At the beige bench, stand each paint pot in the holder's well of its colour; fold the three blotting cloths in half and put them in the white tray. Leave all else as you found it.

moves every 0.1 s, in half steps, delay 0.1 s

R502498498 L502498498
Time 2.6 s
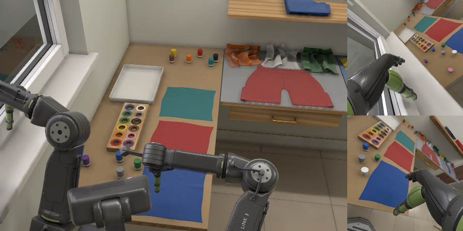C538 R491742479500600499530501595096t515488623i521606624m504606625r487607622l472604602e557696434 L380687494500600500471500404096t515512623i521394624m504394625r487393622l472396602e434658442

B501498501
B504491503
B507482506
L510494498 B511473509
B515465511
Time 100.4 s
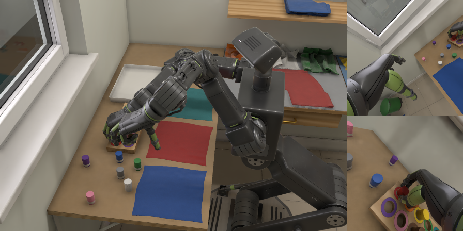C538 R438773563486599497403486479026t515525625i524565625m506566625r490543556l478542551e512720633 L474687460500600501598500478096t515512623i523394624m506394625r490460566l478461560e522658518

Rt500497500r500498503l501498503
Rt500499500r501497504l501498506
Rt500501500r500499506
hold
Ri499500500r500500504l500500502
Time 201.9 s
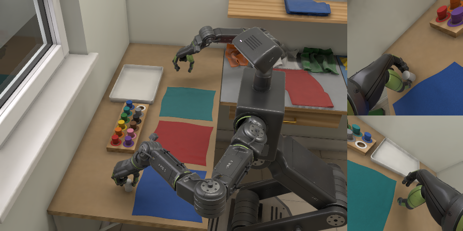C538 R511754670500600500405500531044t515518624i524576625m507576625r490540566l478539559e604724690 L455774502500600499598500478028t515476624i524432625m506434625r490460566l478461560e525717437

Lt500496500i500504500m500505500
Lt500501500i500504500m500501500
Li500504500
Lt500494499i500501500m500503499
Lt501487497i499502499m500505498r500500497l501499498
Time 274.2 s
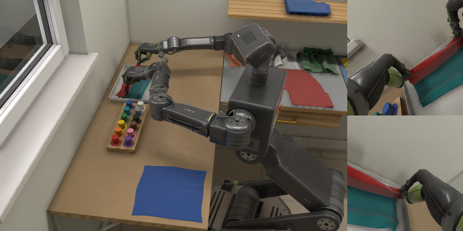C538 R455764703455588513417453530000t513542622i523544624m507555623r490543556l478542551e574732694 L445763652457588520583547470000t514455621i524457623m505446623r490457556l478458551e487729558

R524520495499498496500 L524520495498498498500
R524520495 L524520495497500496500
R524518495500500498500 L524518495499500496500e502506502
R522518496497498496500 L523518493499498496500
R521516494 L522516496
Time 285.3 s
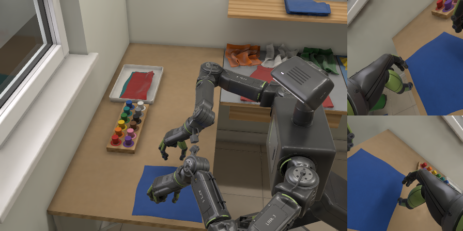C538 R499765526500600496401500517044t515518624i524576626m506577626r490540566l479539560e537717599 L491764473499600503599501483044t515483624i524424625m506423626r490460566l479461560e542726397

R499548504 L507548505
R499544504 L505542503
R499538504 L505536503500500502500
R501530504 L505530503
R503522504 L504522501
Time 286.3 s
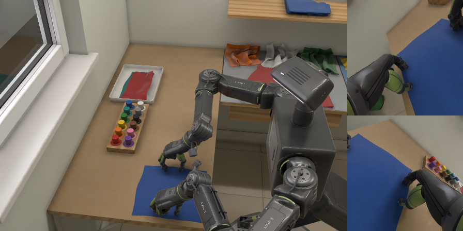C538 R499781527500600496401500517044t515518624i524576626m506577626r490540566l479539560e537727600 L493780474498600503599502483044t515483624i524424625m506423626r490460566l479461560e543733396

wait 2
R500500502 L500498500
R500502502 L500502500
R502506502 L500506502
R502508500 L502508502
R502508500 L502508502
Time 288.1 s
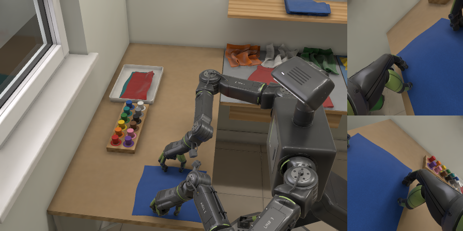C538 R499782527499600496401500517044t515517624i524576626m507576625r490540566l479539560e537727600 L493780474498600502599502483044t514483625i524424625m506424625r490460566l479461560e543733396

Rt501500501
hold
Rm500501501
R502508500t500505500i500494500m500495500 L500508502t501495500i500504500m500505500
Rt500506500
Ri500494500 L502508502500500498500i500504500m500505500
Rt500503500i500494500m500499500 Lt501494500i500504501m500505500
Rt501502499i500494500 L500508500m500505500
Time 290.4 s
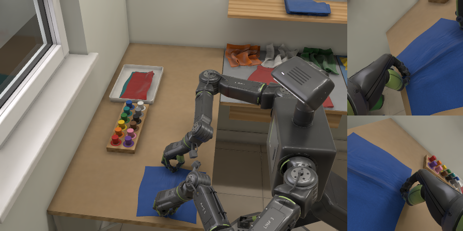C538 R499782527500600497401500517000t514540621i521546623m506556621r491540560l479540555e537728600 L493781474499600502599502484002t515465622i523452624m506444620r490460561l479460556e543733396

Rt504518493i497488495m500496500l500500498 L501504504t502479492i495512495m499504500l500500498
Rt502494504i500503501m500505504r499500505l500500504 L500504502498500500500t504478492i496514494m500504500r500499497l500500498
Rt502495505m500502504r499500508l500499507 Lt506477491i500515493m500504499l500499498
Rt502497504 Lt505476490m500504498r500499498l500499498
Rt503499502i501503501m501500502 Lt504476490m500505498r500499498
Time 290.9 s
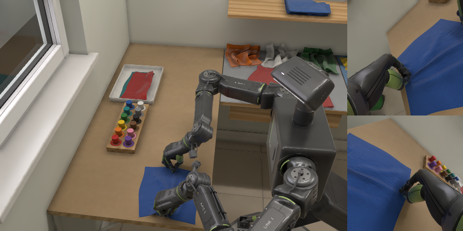C538 R499782527499600497401500517000t512544623i523544624m506554624r490540566l479539559e537727600 L493781474498600502599502483000t514464623i523453625m506447621r490459557l478459552e543733396

Rt503500502m501498502 Ll500499499
Rt503501501 L502506502i496514493r500499499
Rt503502501m500497501 L502508502r499499499
Rt503503500i500501500m500499500 L502508502
Rt504511495i498496498m499495497r500501498l500501498 Lt504476490i495513494
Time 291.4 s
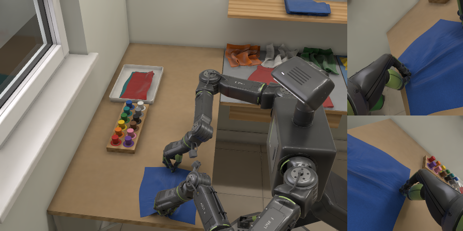C538 R498782527499600497401499517000t512544624i523545624m506553625r490540566l479539560e537727600 L492781474498600502599503484000t514464623i524454624m506447622r490458556l478458551e543733396

R504508499t505522490i496491496m499490495r500500497l501500497 Lt504475490m499506498
Rt506527486i496488494m499487493l501500497
R502506500t506525487r500500497l501501497 Li496514493
Rr500500497l501501497
R502508498r500500497
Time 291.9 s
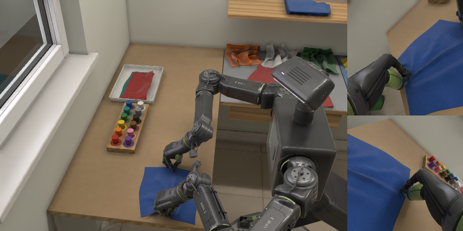C538 R499782527499600497401500517000t512547623i521544623m507553625r490540562l479540556e537727600 L493781474498600502599502483000t514463623i524453625m505448622r489457556l478458551e543733396

Rr500500497l500500498 Lt504475490i494513494m500506497
Rl500500498 Li494512494
Rr500501497l500500498
Rl500501498
L500508500t505475489
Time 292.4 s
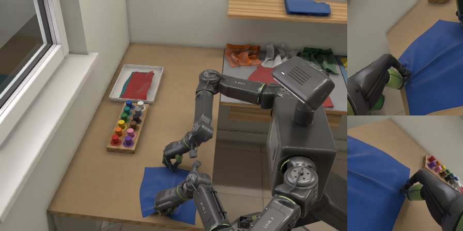C538 R499782527499600497401500517000t512547623i521544623m507553624r490540558l479540552e537727600 L493781474498600502599502483000t513463623i523453624m505448622r489457556l478458551e543733396

R500500500500500500500t506522489i498491495m498488494 Li495514493
R502502498t504506496i501505501m499500498r500500502l500500502
R502504498498500498500t503482501i503520503m501513500r500499506l500499503
R502500500t503473503i503531503m501518501l501498506 Li494513494
R500494500498498498500t503473503i502530502m501518502l500500504
R500494500t501479501i500523499m501518501r500500502l500500503
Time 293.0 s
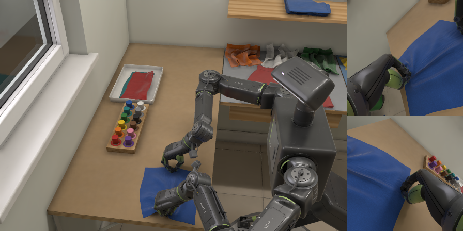C538 R499782526500600497401500517021t514530624i524565626m506567625r490540563l479539556e537727600 L493781474498600502599502483000t514463623i525454624m505448622r489457556l478458551e543733396

R500494498t501485499i499512498m501514500r500500502l500500502
R500494498t500496500i500501500m500504500r500500502 Lt505476490i494510495
Rt500501500i500497501m500497500
R502498500i500496501m500495500r500501501
Rt500502500m500497500
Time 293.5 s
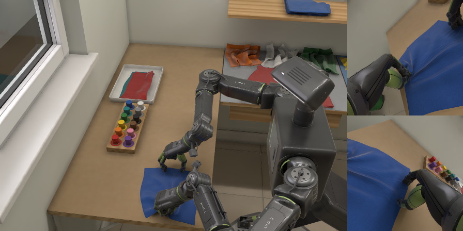C538 R499781526500600496401501516048t515516624i524578625m507578625r490540565l478539559e537727600 L493781474498600502599502483000t513462623i525456624m505448622r489457556l478458551e543733396

Ri500499500
R500500498i500499500
hold
hold
hold
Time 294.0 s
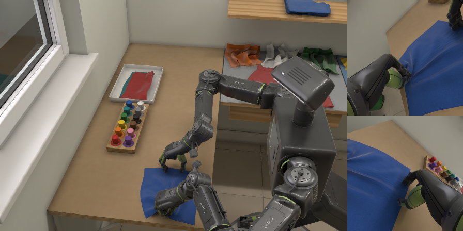C538 R499781526500600496401501516045t515517624i524576625m507577625r490540566l478539559e537727599 L493781474499600502599502483000t513462623i525456624m505448622r489457556l478458551e543733396

R500500500
R500502500
R500504500
R500504500
R500504500
hold
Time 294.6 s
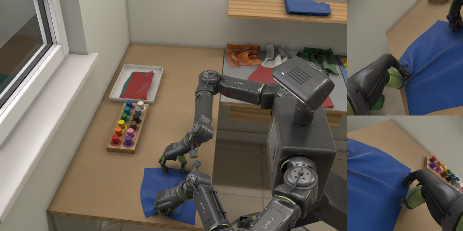C538 R499782525500600496401501516045t515517624i524576625m506576625r490540566l478539559e537727599 L493781474499600502599502483000t513462623i525456624m505448622r489457556l478458551e543733396

hold
hold
R500504502t500501500
Rm500500501
R500506502
R500508500
hold
Rt500502500
hold
Rm500501501
hold
hold
Rt500503500
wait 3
Rt500506500i500495500m500496501
Rm500495500
R500510502i500495500
R502510502t500505500i500495500m501500500
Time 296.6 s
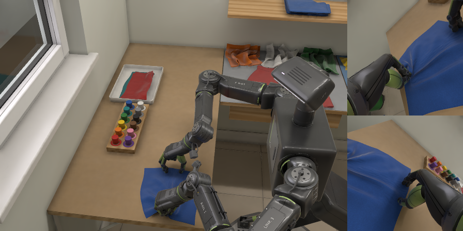C538 R499782525499600496401500516040t515519625i524572626m506575625r490540566l478539559e537727599 L493781474498600502599502483000t513462623i525456624m505448622r489457556l478458551e543733396

Rt500506500i500495500
Ri500495500
Rt500507500i500494500
Rt500502499i500494500
Ri500494500
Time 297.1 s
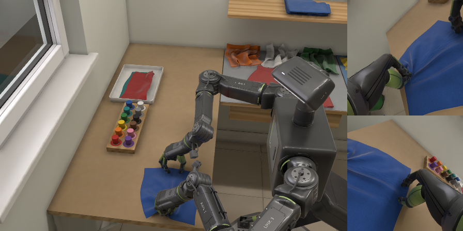C538 R499782525500600496401500516035t515521625i524565626m507576625r490540566l478539559e537727599 L493781474498600502599502483000t513462623i525456624m505448622r489457556l478458551e543733396

Ri500494500
R500508502t500502500i500494500
Rt500501500i500493499
R502510500i500494499m499501500
Rt500511498i499493498m499496499
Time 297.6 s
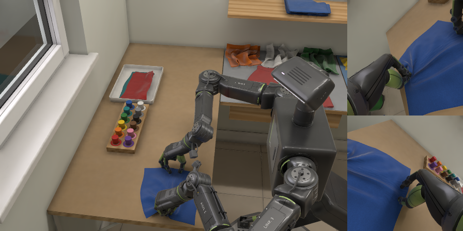C538 R499782525499600496401500516030t515521625i524556626m507575625r490540566l478539559e537727599 L493781474498600502599502483000t513462623i525456624m505448622r489457556l478458551e543733396

Rt502521495i498492496m499490498r500500497l501500498
Rt503530490i497489494m500485496
Rt502524492i498491496m500486497r500500497l501500497
Ri498491497m500490498r500500497
R502508502t503516494i497489496r500500497l500500498
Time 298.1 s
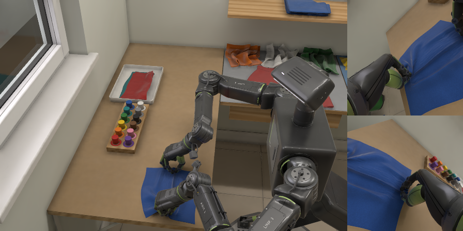C538 R499782525500600496401500516004t515538621i523549623m506563622r490540563l479539557e537728599 L493781474498600502599502483000t513462623i525456624m505448622r489457556l478458551e543733396

Rt504515495i497488496m500495499r500500497l500500498
Rt504515494i497487495m500495499r500500497l500501498
R501510504500500498500t504516494i496487495l500501498
Rt504516494m500495499r500501498l500501498
Ri496487494l500501498
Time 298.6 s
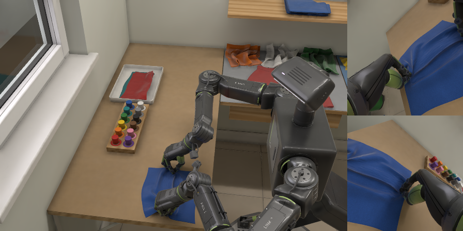C538 R499782525500600495401500516000t513543620i523546624m506557622r490540558l479540553e537728599 L493781474498600502599502483000t513461623i525456624m505448622r489457556l478458551e543733396

Rt504517493m499494498r499501498
Rt504518492m499493498r499501499l500501499
Rt504519492
Rr500502499
Rm500493497
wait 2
R499510504 L498506500
R499508504t504519491i495489494 L498502500
R501502504 L498498500
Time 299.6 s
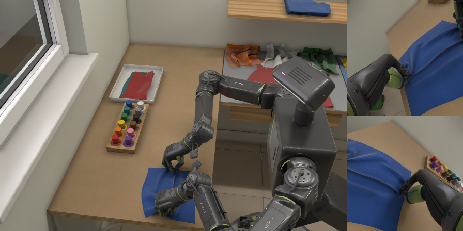C538 R499782525500600495401501516000t514543621i524545624m506557623r490543556l478542551e537728599 L493781474498600502599502483000t513461623i525456624m505448622r489457556l478458551e543733396

R501496504i495488494 L498492500
R501490504 L500484500502500498500
R501482504 L502478502
R502476502502500502500t505518492 L502474502m500507497
R502474502 L502474502
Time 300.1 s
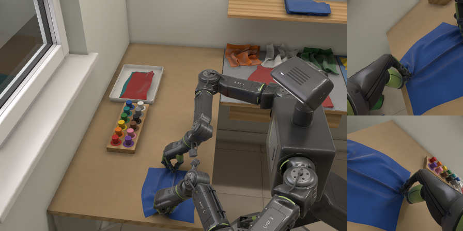C538 R499779525500600496401501516000t513545621i523544623m506557623r490543556l478542551e537725599 L492778474500600503599501483000t513461623i525456624m505448622r489457556l478458551e543732396

R502474500m499492497 L502472502
R502472502500500502500 L502470502
R502468502 L502466502
R502464502501500504500 L502464502500500502500
R502460502m500491496 L502462502501500504500
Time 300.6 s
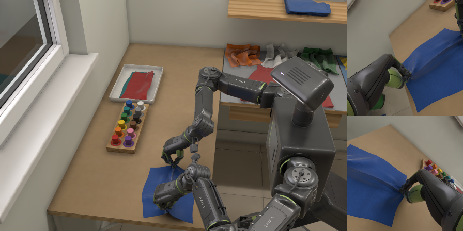C538 R499772525499600497401500516000t513546621i523544623m505557624r490543556l478542551e537721599 L493770474500600503599501484000t513461623i525456624m506448622r489457556l478458551e543729396

R502458502501500504500t505517492 L502460502501500504500
R502458502501500506500 L502458502501500506500
R502458500501498506500 L502458502501500506500
R504458499501498506500 L502458500501500506500
R502460502501500506500 L500458502
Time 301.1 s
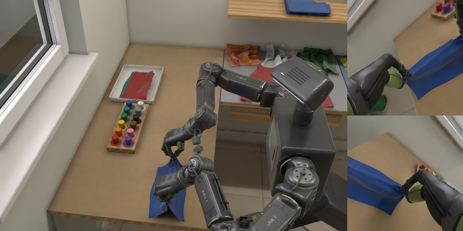C538 R499762525495600498401495516000t513546621i523544623m505557624r490543556l478542551e537716599 L493761474495600504598505484000t513461623i525456624m506448622r489457556l478458551e543726396

R503462505 L503460505501500504500e497480505
R502464512499500504500 L502462512499500506500e493482506
R501468522499500506500 L504470522499500506500e485484515
R500474531501498506500 L505476532501498504500
R499482543501498504500 L507482542501498504500
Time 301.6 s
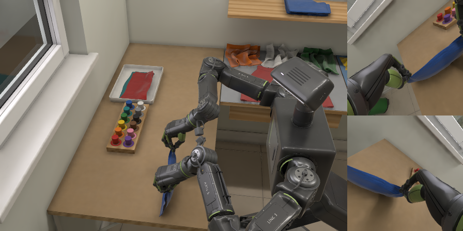C538 R499752528489599499402490515000t513546621i523544623m505557624r490543556l478542551e540711602 L493751477490599505598510484000t513461623i525456624m506448622r489457556l478458551e540721399

R498488551501498504500 L509486551501496504500
R500490557501496504500 L508490558499496504500
R500492559501496504500 L508492560499496504500
R498492558499496504500 L508494558501496504500
R498492558 L508492558501496504500
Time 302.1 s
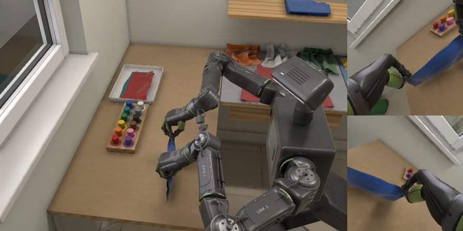C538 R498750541486599499402487513000t513546621i523544623m505557624r490543556l478542551e547712613 L494748490487599505598513487000t513461623i525456624m506448622r489457556l478458551e531719409

R500492557500496502500 L508492560
R500494557501496504500 L508494560501498504500e470486561
R498494560501496504500 L508494558501496504500e473484559
R498492558501498504500 L510492557501496504500
R498492558501498504500 L508492558501496504500
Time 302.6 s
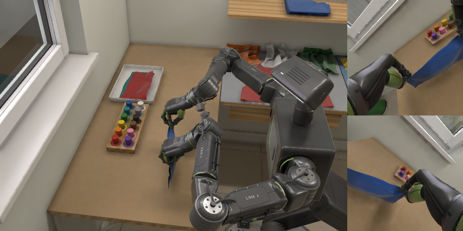C538 R497748558483599498402483509000t513546621i523544623m505557624r490543556l478542551e561715628 L496747507484599505598517490000t513461623i525456624m506448622r489457556l478458551e522715428

R498492558501496504500 L508494558501496504500
R500492557501496504500 L507494556499496504500
R499492555501496504500 L507492556499496504500
R497492556501496504500 L508492558501496504500
R497492556501498504500 L509492555501498504500e498472560
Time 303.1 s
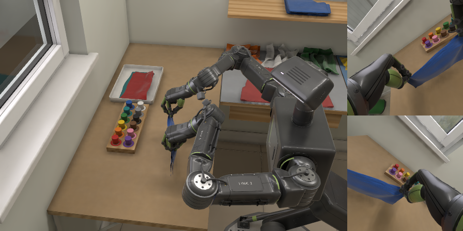C538 R496747572480598498402480506000t513546621i523544623m505557624r490543556l478542551e572718635 L497745521480598504598520494000t513461623i525456624m506448622r489457556l478458551e518714443

R499492555501498504500 L509494553501498504500e503460555
R498492551501498504500 L509494551501496504500e507456554
R499492543501498504500 L507494543e510460547
R499494533500498502500 L505494534500498502500e508474537
R501494522500498502500 L502496520
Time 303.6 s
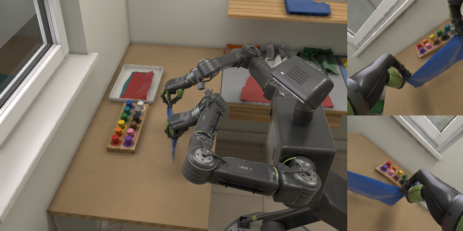C538 R496745587477597498403477504000t513546621i523544623m505557624r490543556l478542551e584720640 L499744536477597503597523496000t513461623i525456624m506448622r489457556l478458551e519704458

R500496512 L502498512502500502500
R501498504 L503498505
hold
hold
hold
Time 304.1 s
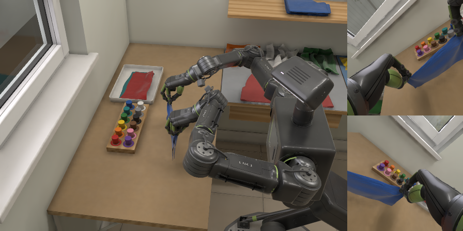C538 R495745590476597498403476503000t513546621i523544623m505557624r490543556l478542551e587720641 L500744540476597504597524497000t513461623i525456624m506448622r489457556l478458551e520703462

hold
L501498496
R503496495 L501498494
R503496493
hold
